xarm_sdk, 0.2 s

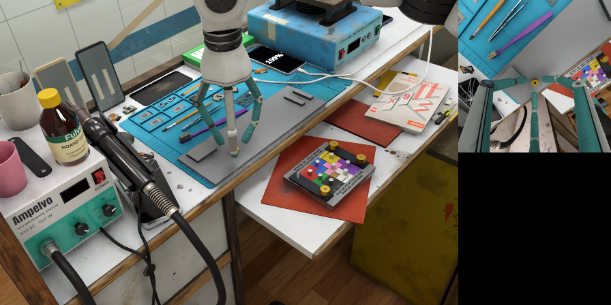R 708 80 818, 0 0 -100, -95 -32 0, 38, tips 0 -25 200, 22 13 200, -22 12 200. Base. Camera 235 498 1339, 57 -49 -65, -70 -71 -8
arm.set_servo_cartesian([707.6, 79.9, 818.3, -180.0, 0.0, -71.5])
arm.set_gripper_position(183)
arm.move_thumb(0.0, -25.5, 199.8)
arm.move_index(21.8, 12.7, 199.9)
arm.move_middle(-21.8, 12.4, 199.8)
base.move(0.0, 0.0, 0.0)

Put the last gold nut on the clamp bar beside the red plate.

arm.set_servo_cartesian([707.6, 79.9, 812.3, -180.0, 0.0, -71.6])
arm.set_gripper_position(143)
arm.move_thumb(0.0, -19.5, 199.8)
arm.move_index(16.8, 9.7, 199.8)
arm.move_middle(-16.8, 9.4, 199.8)
base.move(0.0, -0.1, 0.0)
